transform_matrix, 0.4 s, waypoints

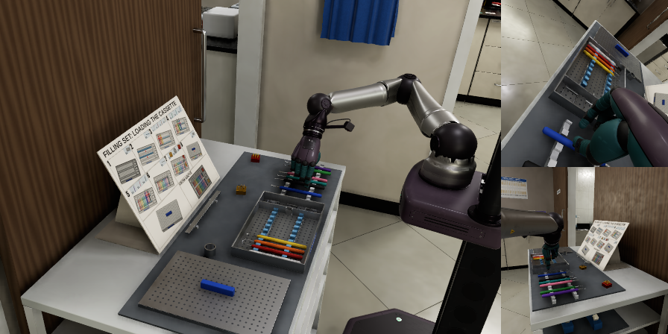R 427 105 925, 0 3 -100, -13 99 3, 5, tips 15 33 124, 16 61 125, 6 44 74, -10 40 66, -21 39 60. Base. Camera 58 1297 1646, 38 -79 -48, -89 -45 5
matrix: -0.991 -0.130 0.000 0.427 -0.130 0.991 0.029 0.105 -0.004 0.028 -1.000 0.925; gripper: 0.005; thumb: 0.015 0.033 0.124; index: 0.016 0.061 0.125; middle: 0.006 0.044 0.074; ring: -0.010 0.040 0.066; little: -0.021 0.039 0.060
base: 0.000 0.000 0.000

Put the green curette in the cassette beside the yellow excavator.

matrix: -0.991 -0.131 0.005 0.446 -0.131 0.991 0.000 -0.054 -0.005 -0.001 -1.000 0.912; index: 0.015 0.061 0.125; little: -0.021 0.039 0.059
